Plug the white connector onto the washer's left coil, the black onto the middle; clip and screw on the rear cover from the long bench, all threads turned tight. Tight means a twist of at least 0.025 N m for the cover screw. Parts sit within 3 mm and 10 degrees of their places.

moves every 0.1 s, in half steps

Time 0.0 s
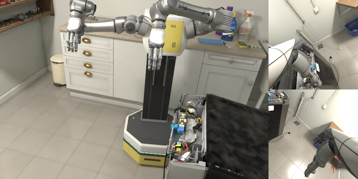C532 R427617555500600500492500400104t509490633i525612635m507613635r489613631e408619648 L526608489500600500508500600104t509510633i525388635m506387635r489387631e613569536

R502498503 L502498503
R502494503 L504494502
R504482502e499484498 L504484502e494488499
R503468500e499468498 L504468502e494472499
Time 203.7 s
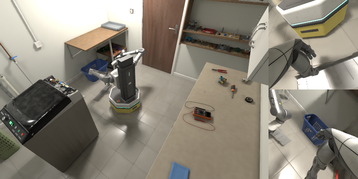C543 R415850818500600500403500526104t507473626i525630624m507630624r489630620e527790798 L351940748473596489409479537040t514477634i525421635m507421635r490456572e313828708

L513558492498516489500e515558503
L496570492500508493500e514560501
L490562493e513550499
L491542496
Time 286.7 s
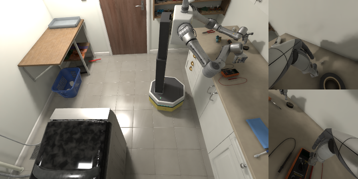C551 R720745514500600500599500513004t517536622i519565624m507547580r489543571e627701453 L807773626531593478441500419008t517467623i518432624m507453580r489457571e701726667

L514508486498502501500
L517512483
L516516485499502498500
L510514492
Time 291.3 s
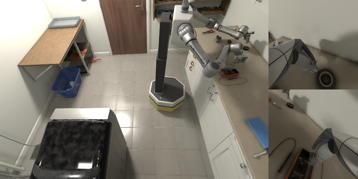C551 R720745514500600500599500513004t517536622i519565624m507547580r489543571e627701453 L803766619528593475433500426000t519455623i520443624m507451568r489454561e702725667

L428484464498532501500t501491496
L420494461498536501500t501491496
L420494461498538501500t501491496
L420494461501538502500t501491496e480510542
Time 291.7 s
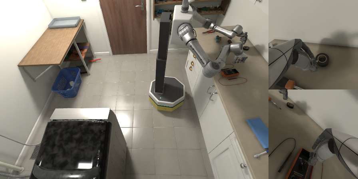C551 R720745514500600500599500513004t517536622i519565624m507547580r489543571e627701453 L787764610521592468416500445000t519455622i520443624m507451568r489454561e696729677

L421496458501538502500t501491496e483506539
L422500460499538503500t501491496e483506533
L421504458499538503500t501491496e481508529
L421506458498538501500t501491496e484508526
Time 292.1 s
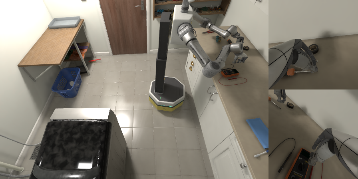C551 R720745514500600500599500513004t517536622i519565624m507547580r489543571e627701453 L770764601512593464405500469000t519455622i520443624m507451568r489454561e692731685

L421510458498538501500t501491496e485508521
L423512460498538501500t501491496e486506519
L423512460499538503500t501491496
L423514460499536503500t501491496
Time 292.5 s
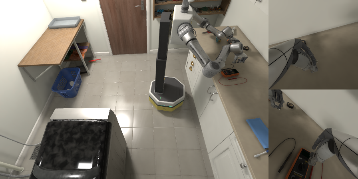C551 R720745514500600500599500513004t517536622i519565624m507547580r489543571e627701454 L754767592502593462400500496000t519455622i520443624m507451568r489454561e689732690

L426516461500534500500t501491496
L431528463500530500500t501491496
L437538467498524501500t501491496
L457536478498514501500t501491496
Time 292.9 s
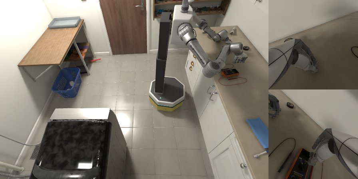C551 R720745514500600500599500513004t517536622i519565624m507547580r489543571e627701454 L740773584494593462401500515000t519455622i520443624m507451568r489454561e686736690

L478526489498506501500t500494497i500507496m500501503r500501502
L493518499t500498499i500503499m500501506r500501505e501500497
L499510503t500502500i500499500m500500506r500503507e504496500
Lt500503500i500497500m500499504r500501506e504498499
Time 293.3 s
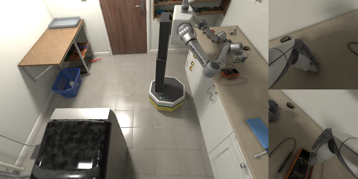C551 R720745514500600500599500513004t517536622i519565624m507547580r489543571e627701454 L739777583494592462401500517000t518456623i520442624m507452574r489456567e684737690

Lt499506500i499494500m500499504r500501505
Lt499508500i499492500m500501505
Lt499508500i499492500r500500502
L498492501m499501503
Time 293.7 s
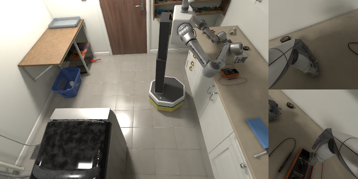C551 R720745514500600500599500513004t517536622i519565624m507547580r489543571e627701453 L739777583494592462401500516005t517465622i519433624m507452579r489456570e684737690

L499486503r500500501
L500482515
L502482527
L503486533
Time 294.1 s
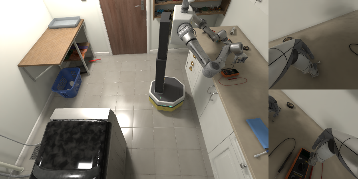C551 R720745514500600500599500513004t517536622i519565624m507547580r489543571e627701453 L740774587494592462401500516008t517466622i519432624m506453580r489456571e685736692

L504490533
L502494521
hold
hold
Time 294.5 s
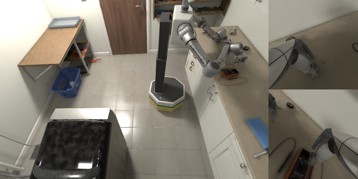C551 R720745514500600500599500513004t517536622i519565624m507547580r489543571e627701453 L740773590494592462401500516008t517466622i519432624m506453580r489456571e684734696

hold
hold
L491498504498504501500t500498500i499502500
L481498507494508502500t500497499i500503499
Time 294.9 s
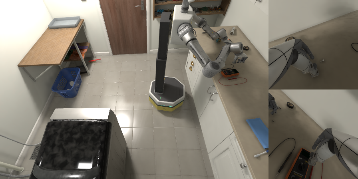C551 R720745514500600500599500513004t517536622i519565624m507547580r489543571e627701453 L739773590492592461402500518007t517465622i518433624m506453580r489456571e684734697

L468498513489514504500t501494498i501506497m500500498r500500498
L456496520485520506500t500499499i500502499m500500501r500501500
L446496522481524507500t500501501i500500501r500500501
L444496522480526508500
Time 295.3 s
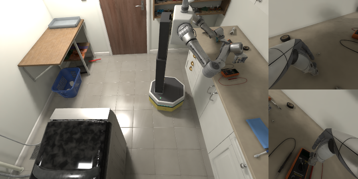C551 R720745514500600500599500513004t517536622i519565624m507547580r489543571e627701453 L729772593482587453405498533003t517463622i519434624m506453580r489457571e679732706

L442498521478526509500
L442498521478526511500e487460553
L443498519480526510500
L449500514481522507500
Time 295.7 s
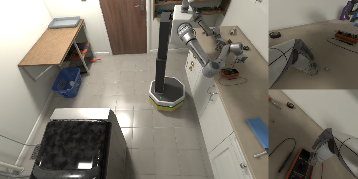C551 R720745514500600500599500513004t517536622i519565624m507547580r489543571e627701453 L717772597468578446413499550004t517464623i519434624m506453580r489456572e675725717

L459504506487516505500
L470508499491510506500
L483506494
L491506493500502500500
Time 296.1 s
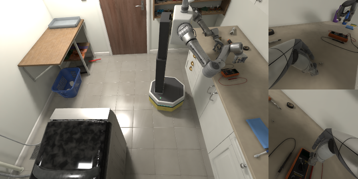C551 R720745514500600500599500513004t517536622i519565624m507547580r489543571e627701453 L712773596463574444416499555004t517464623i519434624m506453580r489456572e673724719

hold
hold
hold
L494500496
L489502489498502501500
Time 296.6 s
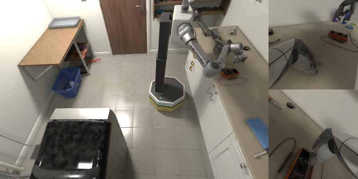C551 R720745514500600500599500513004t517536622i519565624m507547580r489543571e627701454 L711774596463574444417500555004t517464623i519434624m506453580r489456572e673725718

L486504482
L485506478500502500500
L485506478500502500500
L486508482
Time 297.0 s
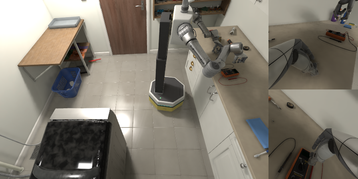C551 R720745514500600500599500513004t517536622i519565624m507547580r489543571e627701454 L709775591461574444418499557004t517464623i519434624m506453580r489456572e673728716

L492508490499502498500
L495508498
L498506501
L498506501
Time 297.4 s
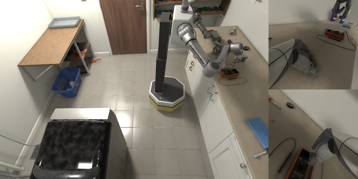C551 R720745514500600500599500513004t517536622i519565624m507547580r489543571e627701453 L708777590461574445418500557004t517464623i519434624m506453580r489456572e673730714

hold
hold
L498498501
L498496501
hold
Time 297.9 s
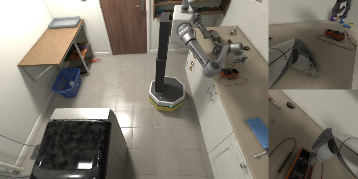C551 R720745514500600500599500513004t517536622i519565624m507547580r489543571e627701453 L708777590461574445418500557004t517464623i519434624m506453580r489456572e673730714

L498496501
Lt501498500i500503500
Lt501494500i500506500
hold
Lt501494500i500506500
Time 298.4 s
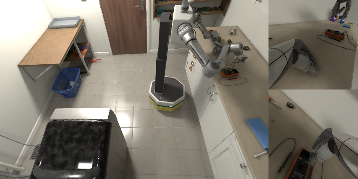C551 R720745514500600500599500513004t517536622i519565624m507547580r489543571e627701453 L708777590461574445418500557000t518459623i519439625m506453580r489456572e673730714

Lt501494500i501506499
Lt500498499i500503498r500500499
Lt500498499i500503498m500500498r500500498
Li500502498m500500497r500500497
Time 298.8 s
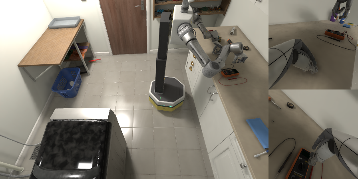C551 R720745514500600500599500513004t517536622i519565624m507547580r489543571e627701453 L708777590461574445418500557000t518457622i519442623m506453579r489456570e673730714

Lt500496499i500503500m500500496r500500497
Lm500500497r500500497
hold
Lt500498499i500501499
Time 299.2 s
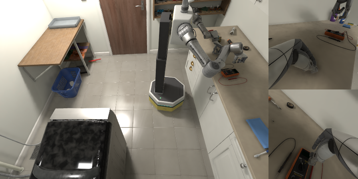C551 R720745514500600500599500513004t517536622i519565624m507547580r489543571e627701454 L708777590462574445418500557000t519456622i519443624m507453576r489456567e673730714

Lt500499500i500500499r500500501
Lt500501500m500500501
Li500499500
Lt500502500i500499500
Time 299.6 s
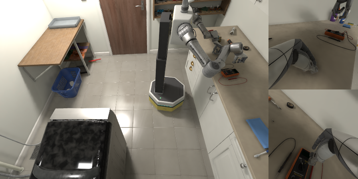C551 R720745514500600500599500513004t517536622i519565624m507547580r489543571e627701454 L708777590462574445418500557000t518457622i520442623m507453577r489456568e673730714

Li500498501
Lt499504500i499496501
Lt499506500i499492501m500500501r500500501
Li498492500m500500502r500500502
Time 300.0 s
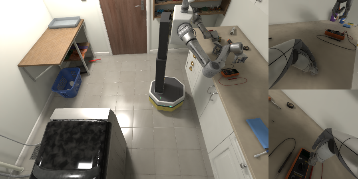C551 R720745514500600500599500513004t517536622i519565624m507547580r489543571e627701454 L708777590461574445418500557001t518462622i519436624m507453577r489456569e673730714

Li499495500r500500502
Li500499500m500500502r500500502
Li500501500
hold
L498494501m500500501
L500490504
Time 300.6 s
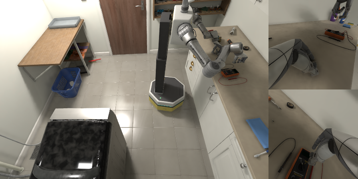C551 R720745514500600500599500513004t517536622i519565624m507547580r489543571e627701453 L708777590461574445418500557004t517464622i518434624m507453580r489456571e673730714

L509480518
L521474530
L522480534
L518490529
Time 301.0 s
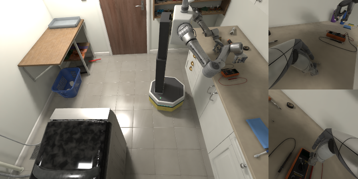C551 R720745514500600500599500513004t517536622i519565624m507547580r489543571e627701453 L711773595462574445418500557004t517464622i518434624m507453580r489456571e675723718

L507500512
L497504499
L491504495
L495500498
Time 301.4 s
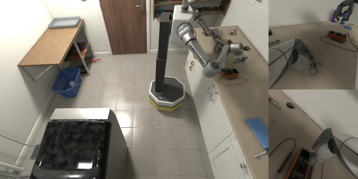C551 R720745514500600500599500513004t517536622i519565624m507547580r489543571e627701453 L712773596461574445418500557004t517464622i518434624m507453580r489456571e675722719

hold
hold
L496502495500502500500
L491504488500504500500
